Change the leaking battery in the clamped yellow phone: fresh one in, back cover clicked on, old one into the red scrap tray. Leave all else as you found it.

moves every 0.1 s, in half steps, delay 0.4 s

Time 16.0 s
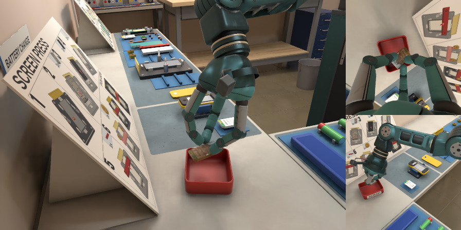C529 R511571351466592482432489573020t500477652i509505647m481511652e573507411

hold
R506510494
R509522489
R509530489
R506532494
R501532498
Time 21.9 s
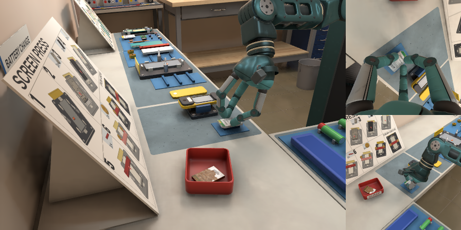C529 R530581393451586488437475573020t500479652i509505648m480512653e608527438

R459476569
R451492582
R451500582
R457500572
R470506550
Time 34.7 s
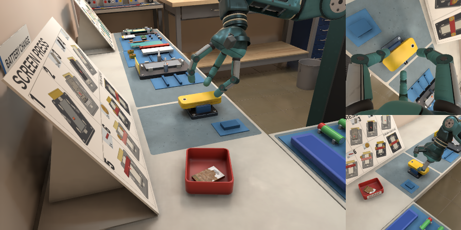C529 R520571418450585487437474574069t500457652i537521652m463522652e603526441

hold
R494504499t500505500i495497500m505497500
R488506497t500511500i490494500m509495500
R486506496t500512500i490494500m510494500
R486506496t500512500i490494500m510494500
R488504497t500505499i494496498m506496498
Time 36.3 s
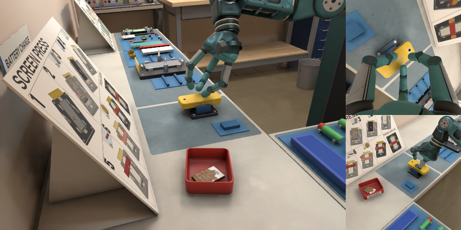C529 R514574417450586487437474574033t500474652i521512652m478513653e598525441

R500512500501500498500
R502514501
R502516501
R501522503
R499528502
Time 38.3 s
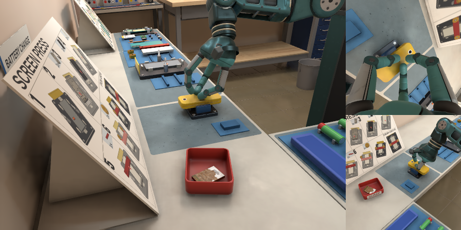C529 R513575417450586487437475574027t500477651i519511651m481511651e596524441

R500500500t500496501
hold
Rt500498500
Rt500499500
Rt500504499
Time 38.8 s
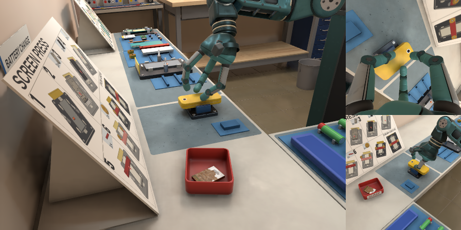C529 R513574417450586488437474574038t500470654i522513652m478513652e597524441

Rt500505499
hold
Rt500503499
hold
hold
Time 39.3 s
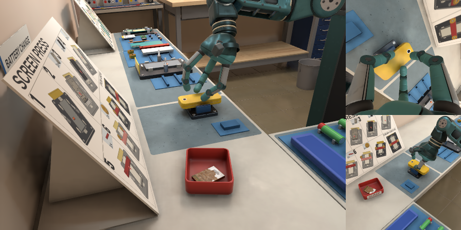C529 R513575417450586488437474573037t500471654i522513652m478513652e597524441

Rt500497500i503502500m497502500
R500498500t500491500i508505500m492505500
Rt500486500i512507500m488507500
R500494500t500487500i512507500m488507500
R511488502
R521482503
R530486504
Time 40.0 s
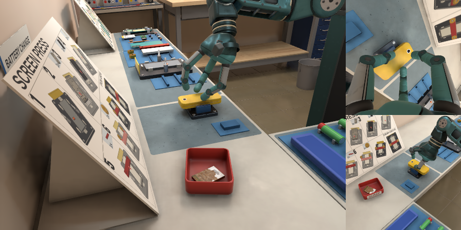C529 R513574417450586488437474574051t500465653i529517652m471517652e597524441

R532492505
R524500503
R511500502
R504500500
hold
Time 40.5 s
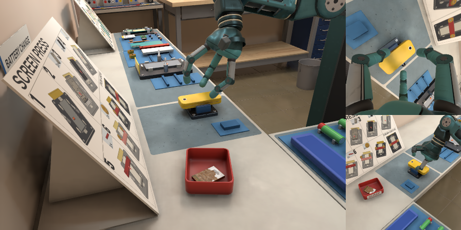C529 R519571417450586488437474574069t500457653i537521652m463521652e602526441

hold
hold
R504486500498500503500t500495500i505503500m495503500
R506468501498502508500t500489500i509505500m491505500
R511448502496502514500
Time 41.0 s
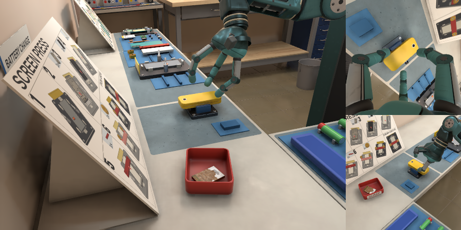C529 R520571418450586488437474574069t500457653i537521652m463521652e603526441

R512436503497500517500
R514430504496500519500
R512432503494500518500
R510444503496500514500
R506462501498500511500
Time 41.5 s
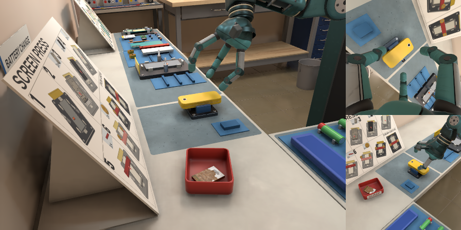C529 R522561418443581486440471575088t500447653i545526652m455526652e608527442

R502480501
R500494500
hold
hold
hold
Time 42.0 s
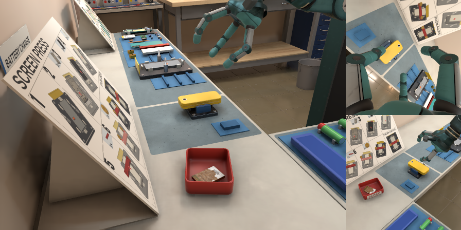C529 R524549419434574484444466575089t500446653i546526652m454526652e612527442

hold
hold
hold
hold
hold
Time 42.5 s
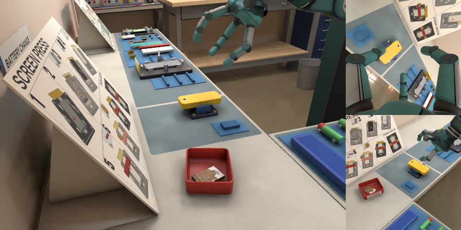C529 R524549419434574484444466575089t500446653i546526652m454526652e612527442

hold
hold
hold
hold
hold
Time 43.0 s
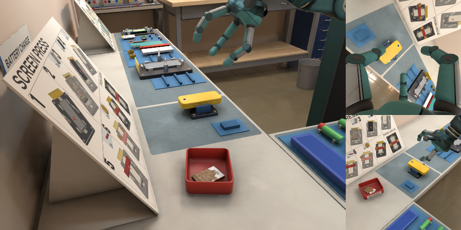C529 R524549419434574484444466575089t500446653i546526652m454526652e612527442

done
